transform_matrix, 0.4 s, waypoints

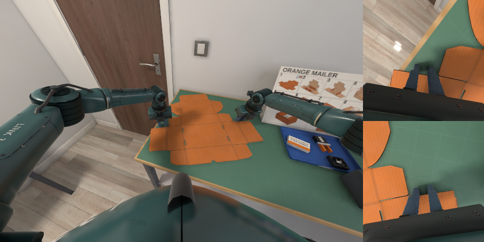R 617 -336 865, 32 4 -95, 11 -99 0, 20. L 574 107 863, 9 1 -100, 12 -99 0, 20. Base. Head 0 45. Camera 111 0 1354, 71 0 -71, 0 -100 0
right matrix: 0.940 0.115 0.321 0.617 0.108 -0.993 0.039 -0.336 0.323 -0.002 -0.946 0.865; gripper: 0.020
left matrix: 0.989 0.115 0.092 0.574 0.115 -0.993 0.011 0.107 0.092 0.000 -0.996 0.863; gripper: 0.020
base: 0.000 0.000 0.000
head: 0.001 0.785

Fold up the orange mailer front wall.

right matrix: 0.964 0.047 0.262 0.586 0.045 -0.999 0.014 -0.339 0.262 -0.002 -0.965 0.863
left matrix: 0.997 0.041 0.067 0.572 0.041 -0.999 0.004 0.106 0.067 -0.001 -0.998 0.861
